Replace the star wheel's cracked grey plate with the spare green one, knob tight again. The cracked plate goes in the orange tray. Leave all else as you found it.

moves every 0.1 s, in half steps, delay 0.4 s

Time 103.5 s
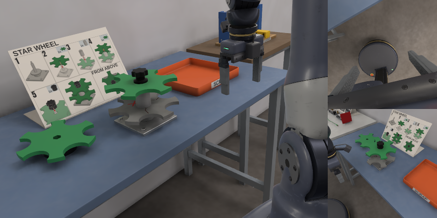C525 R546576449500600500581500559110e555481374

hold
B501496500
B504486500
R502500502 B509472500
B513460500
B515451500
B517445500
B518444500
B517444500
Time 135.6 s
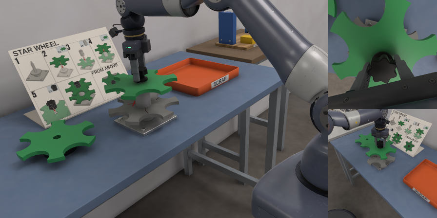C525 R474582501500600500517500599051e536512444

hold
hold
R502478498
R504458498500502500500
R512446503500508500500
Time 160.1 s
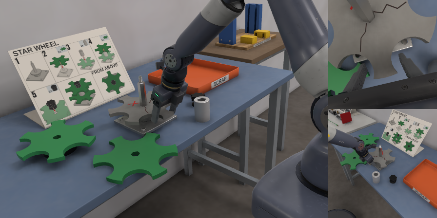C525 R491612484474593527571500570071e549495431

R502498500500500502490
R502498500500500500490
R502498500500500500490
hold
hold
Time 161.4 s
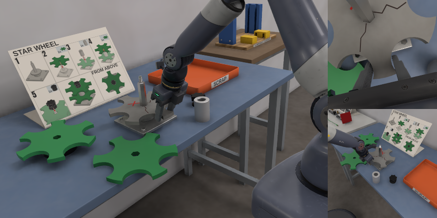C525 R491611484474593526571500570044e549495431

R502428500
R502428500
R502428500
R504430506
R513444525502502502500
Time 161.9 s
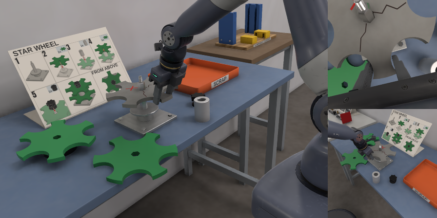C525 R491595484474593527571500570044e557489424

R524458549502504502500
R538480576502506500500
R547500594502508500500
R551514601502510502500
R551520599502512502500
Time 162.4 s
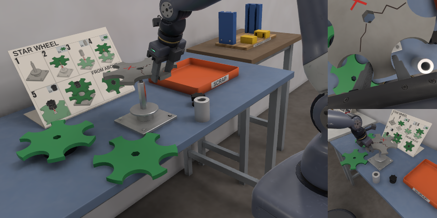C525 R492577486474593527572500570044e563485419

R551522597502512500500
R549526597502512500500
R547530594502512500500
R549532595502512502500
R549532595502512502500
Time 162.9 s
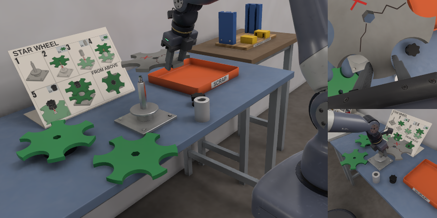C525 R504578510476593528577501564043e563489431

R549532595502512500500
R547536594502512500500
R545538592502512502500
R546540590502510500500
R546540590504510500500
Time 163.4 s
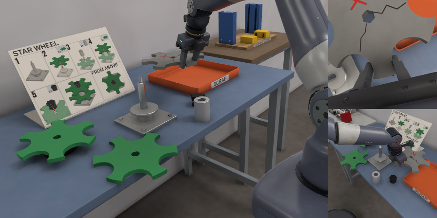C525 R517587536480594529584501555043e563500449

R544542584504510500500
R538540574504508502500
R525534553504504502500
R516526533
R505512512
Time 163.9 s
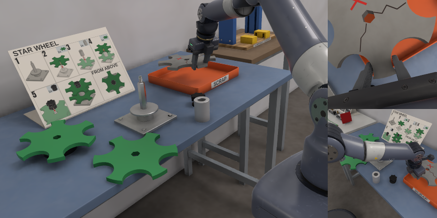C525 R530599562484594530589500546043e564517467

R502500502
hold
hold
hold
hold
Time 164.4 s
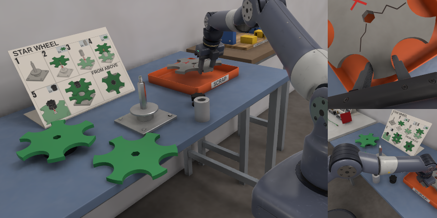C525 R537608574485594531591500542043e566531477

R500496500
R498496500
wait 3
R496514494504500500500
R495536490506500500500
R494546492
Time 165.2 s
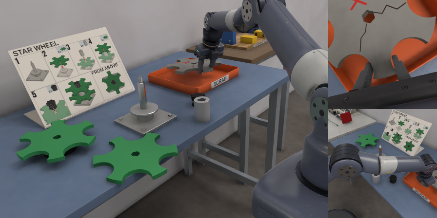C525 R536608574485594531591500542043e566532477

R498544496
R500536498502500502500
R500526498
R500512498
R500500500
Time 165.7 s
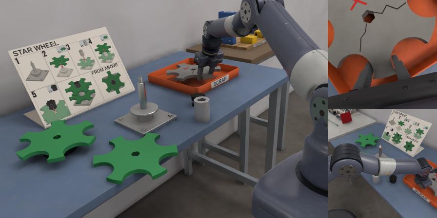C525 R535616573486593533591499542043e565532477

hold
hold
R500496498
hold
hold
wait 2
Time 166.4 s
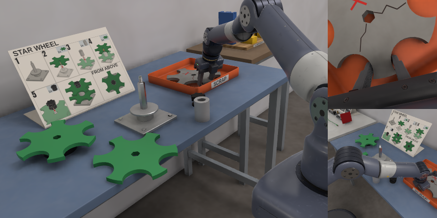C525 R535621573485593532591500542043e565535478

hold
hold
hold
R500498498500500500518
hold
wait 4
